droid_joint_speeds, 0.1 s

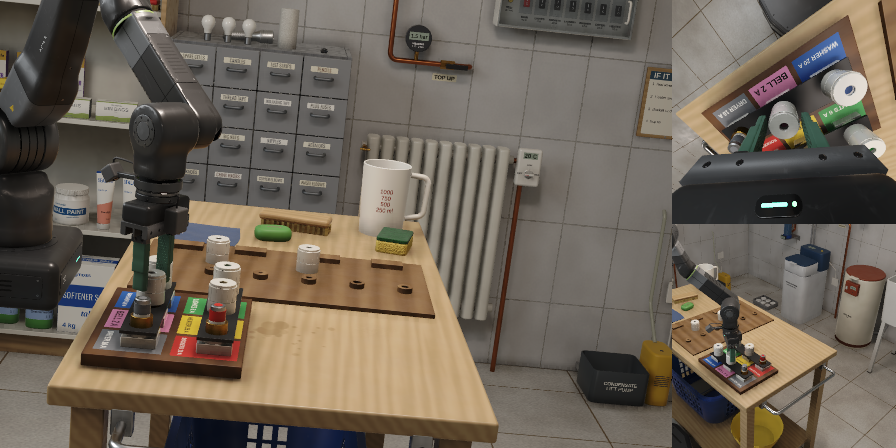R joints 43 36 94 0 50 164, 350 -360 939, 0 0 -100, 46 89 0, 49. Torso joints 476. Base. Camera 502 -1957 1447, 7 97 -24, 99 -4 10

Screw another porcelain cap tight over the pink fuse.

[0.01, -0.02, 0.02, 0.04, -0.03, -1.25, 0.51, 0.000, 0.000, 0.000, 0.00]
